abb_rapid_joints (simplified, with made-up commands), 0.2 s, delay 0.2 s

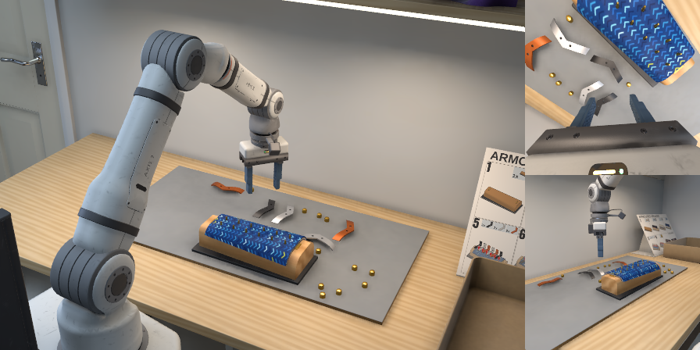R joints -6 33 93 1 54 -52, 630 63 122, 0 1 -100, -84 54 1, 62. Torso joints 449. Camera -480 -769 896, 70 53 -47, 61 -80 1
MoveAbsJ [-6.0,33.3,92.7,0.9,53.8,-52.2], v10, fine, tool0;
g_MoveTo 61.7;
Set_torso [449.3];

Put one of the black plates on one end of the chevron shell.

MoveAbsJ [-7.9,45.9,76.3,0.2,57.9,-24.9], v400, fine, tool0;
g_MoveTo 29.1;
